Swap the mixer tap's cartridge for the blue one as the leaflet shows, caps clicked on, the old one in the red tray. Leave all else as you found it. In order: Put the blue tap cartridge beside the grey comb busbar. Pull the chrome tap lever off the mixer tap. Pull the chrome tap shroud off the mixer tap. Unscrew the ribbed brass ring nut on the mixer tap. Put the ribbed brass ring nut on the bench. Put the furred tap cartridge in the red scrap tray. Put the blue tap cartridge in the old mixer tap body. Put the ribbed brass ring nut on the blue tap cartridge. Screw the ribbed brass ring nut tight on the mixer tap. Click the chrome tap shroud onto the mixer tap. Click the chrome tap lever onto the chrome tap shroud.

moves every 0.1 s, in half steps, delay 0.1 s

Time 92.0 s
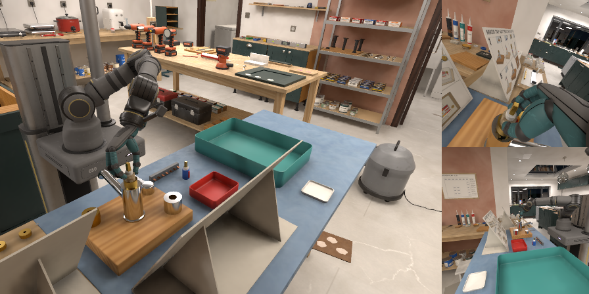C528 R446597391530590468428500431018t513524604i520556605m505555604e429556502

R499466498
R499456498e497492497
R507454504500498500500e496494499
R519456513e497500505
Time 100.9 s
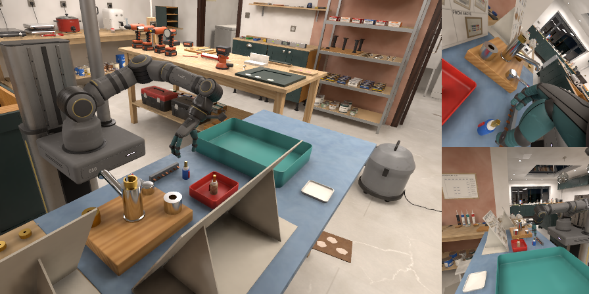C528 R474614451500600500424500435049t512508605i520570605m505570605e426563513

hold
R501514498502502501500t500503500i500497500m500497500
R501530498t501504500i500498500m500498500
R501554498502504501500t500501500m500498500
R499568498500504500500t500504500i500497500m500497500e508520500
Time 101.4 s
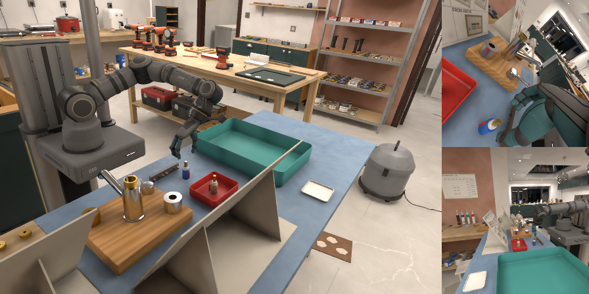C528 R474617451500600500423500436045t513511605i520568605m505569605e427565513

R499568496t500500499i500499500m500499500e508510494
R501558496
R501542498t500499500
R501530498
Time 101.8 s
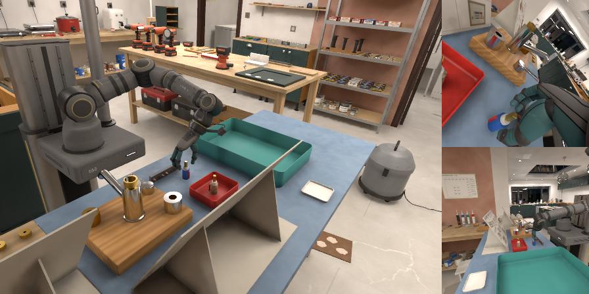C528 R474628451500600500422500437043t513511604i520567605m505567605e429567512

R498518499
R499508498
hold
hold
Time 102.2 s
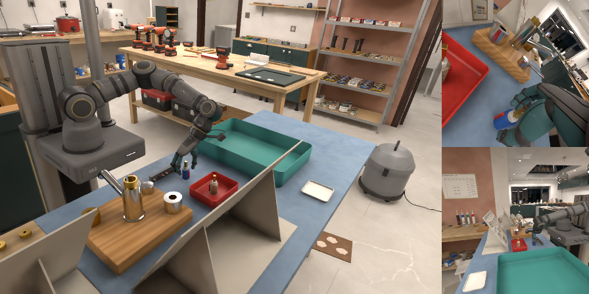C528 R474631451500600500422500437043t513511605i520567605m505567605e429568512

hold
Rt500506500i500494500m500494500
Rt500511500i500489500m500489500
Rt500512500i500488500m500488500
Rt500512500i500491500m500489500
